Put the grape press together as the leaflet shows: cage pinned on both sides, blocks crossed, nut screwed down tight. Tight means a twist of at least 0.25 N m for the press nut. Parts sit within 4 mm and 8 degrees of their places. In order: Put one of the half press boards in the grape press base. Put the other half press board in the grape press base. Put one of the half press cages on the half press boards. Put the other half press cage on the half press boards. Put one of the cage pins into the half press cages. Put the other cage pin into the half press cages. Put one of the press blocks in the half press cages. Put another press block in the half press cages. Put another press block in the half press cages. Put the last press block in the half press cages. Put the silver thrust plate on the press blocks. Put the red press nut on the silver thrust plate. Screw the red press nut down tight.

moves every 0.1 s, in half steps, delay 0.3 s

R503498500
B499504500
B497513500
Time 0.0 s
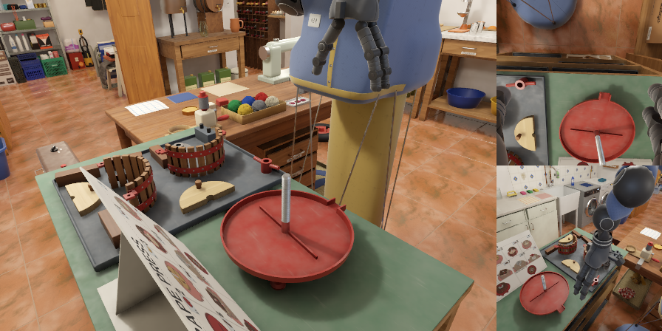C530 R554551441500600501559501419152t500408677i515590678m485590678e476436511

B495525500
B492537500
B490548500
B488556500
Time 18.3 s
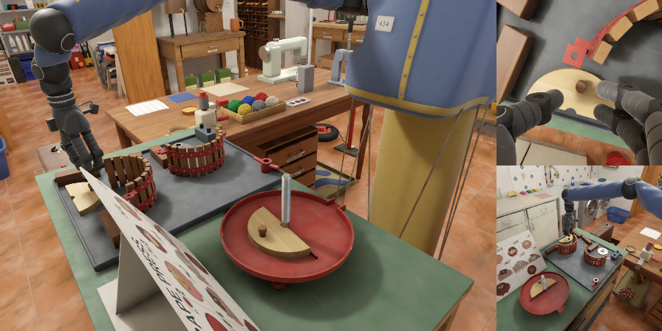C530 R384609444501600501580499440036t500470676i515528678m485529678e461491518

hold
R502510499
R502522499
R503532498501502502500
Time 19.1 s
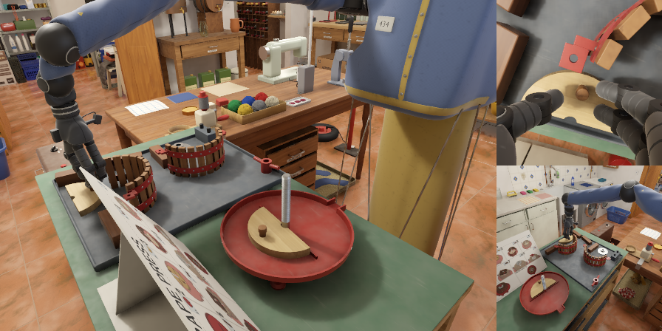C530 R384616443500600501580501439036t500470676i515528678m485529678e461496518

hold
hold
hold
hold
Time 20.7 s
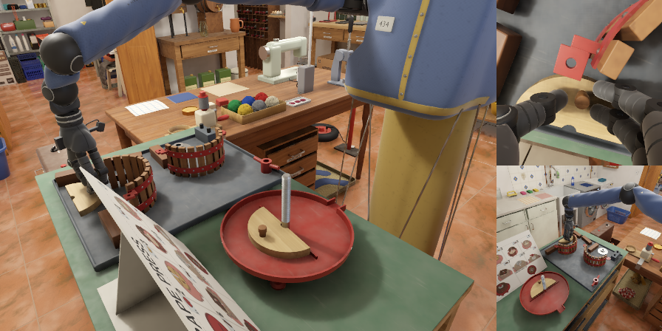C530 R384620443499600501579501439026t500476676i515525678m485523678e460499519

Rt500504500i500496500m500495500
Rt500504500i500496500m500495500
Rt500504500i500496500m500495500
Rt500504500i500496500m500498500
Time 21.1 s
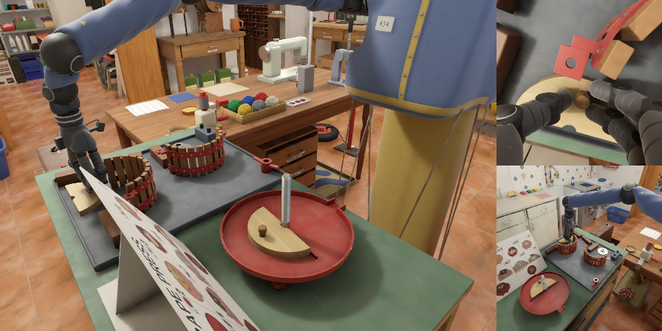C530 R384620443499600501579501439015t500482676i515520678m485517678e460499519

Rt500499500i500496501m500501500
Ri500496501
Ri500495500m500500499
Rt500502499i500499499m500498499
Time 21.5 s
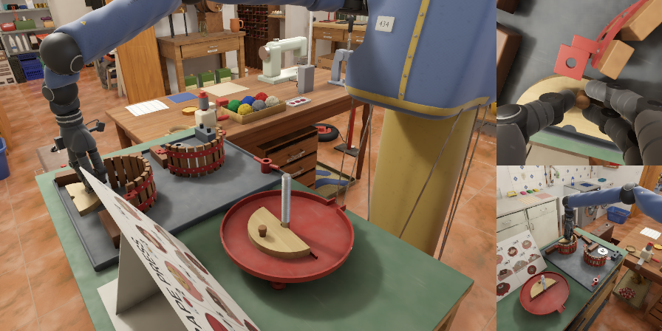C530 R384620443499600501579501439008t500485677i515515678m485515679e460499519

R503496500t500508497i500495497m500493498
Rt500513495i500492496m500490497
Rt500514494i500490496m500489496
R504484499
R504462499
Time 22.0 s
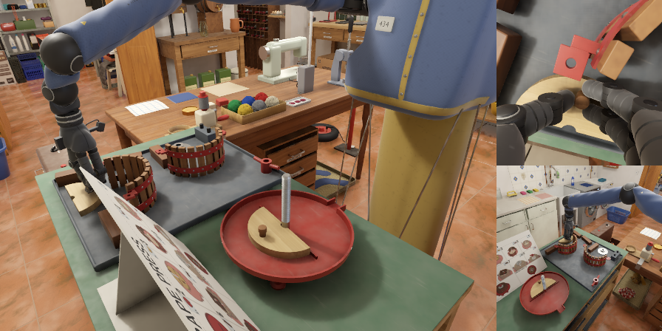C530 R384620444499600501579501439006t500484676i515512678m485514678e460499519

R504434502m500489496
R504406502t500514494m500488495
R508384501t500515493i500490496m500487494
R514372500t500517492i500489495m500486494
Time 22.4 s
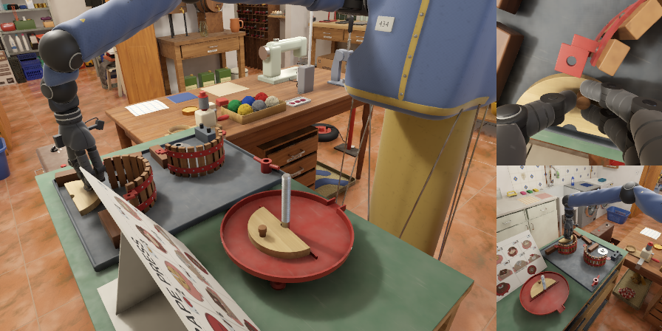C530 R384617443499600501579501439003t500486676i515510677m485513678e460497519

R526370502
R544374503502502499500
R569386508
R593404510502502499500e512424548
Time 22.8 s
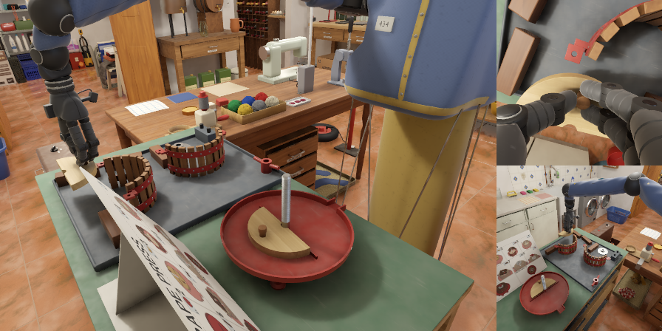C530 R385596444499600500579501439002t500487676i515510677m485513677e461484523

R613428511e514424551
R627452513502502499500e510442556
R635474510500502497500e502470555
R633488509500502497500e499482547
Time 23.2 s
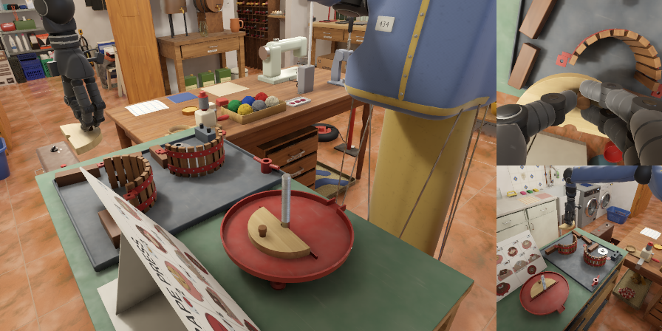C530 R397573445498600500579501438002t500487675i515510677m485513678e463468533

R637496506500502497500e509468533
R639498502500502497500e512468521
R643498497e508482511
R640498490500502497500i500490496m500485493e503494500
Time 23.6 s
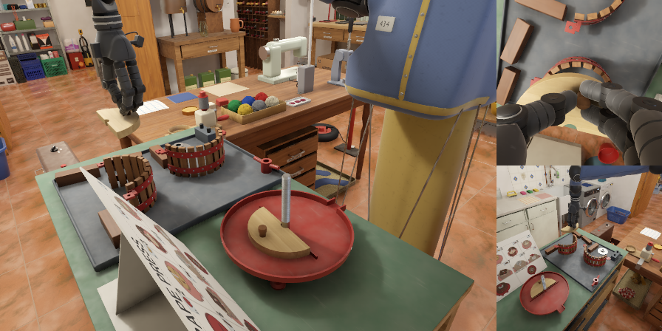C530 R424566447498600501578502437002t500487675i515510677m485513678e465457547

R635498480e502498486
R637500472499502496500e503500473
R635500466e507498461
R635498459500502497500e509498447
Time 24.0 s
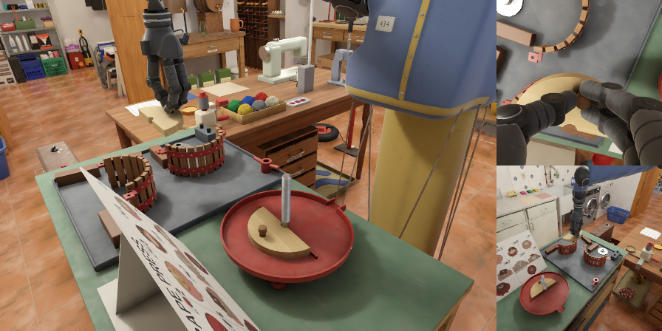C530 R451566446498600501577502436002t500487675i515510677m485513677e467451550

R632498448500502497500e513498432
R626498443500504497500e517500424
R620500435e520502417
R618498429e526504408
